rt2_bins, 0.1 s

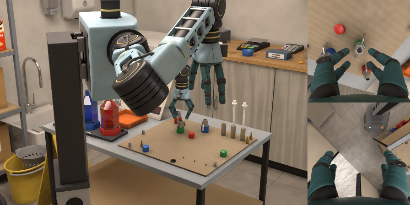R 242 -339 484, 0 0 -100, 0 100 0, 112, tips 19 -66 131, 19 66 131, -19 66 131, -19 -66 131. L 443 488 95, 0 0 -100, -89 46 0, 42, tips 19 29 131, 19 -29 131, -19 -29 131, -19 29 131. Base. Camera -156 -1362 839, 23 92 -33, 97 -25 -1

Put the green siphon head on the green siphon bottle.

0 128 128 128 128 128 128 0 128 128 128 128 128 128 128 128 128 128 128 128 127 128 123 128 128 128 158 128 128 128 128 128 128 128 128 128 128 128 128 128 128 128
